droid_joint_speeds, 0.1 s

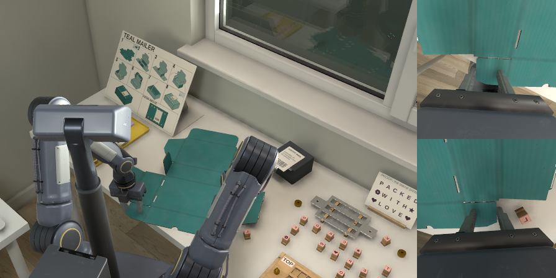R joints 0 30 -2 121 -27 32 21, 384 -200 15, 0 9 -100, 0 -100 -9, 44. L joints -13 34 -3 122 -28 30 35, 373 127 13, 0 -8 -100, 0 -100 8, 46. Torso joints 404. Base. Camera -648 -436 1343, 72 21 -66, 28 -96 0

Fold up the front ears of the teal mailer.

[-0.02, -0.09, 0.03, 0.00, 0.04, 0.09, -0.01, 0.61, 0.00, -0.08, 0.04, -0.02, 0.04, 0.11, -0.03, 0.60, 0.000, 0.000, 0.000, 0.00]
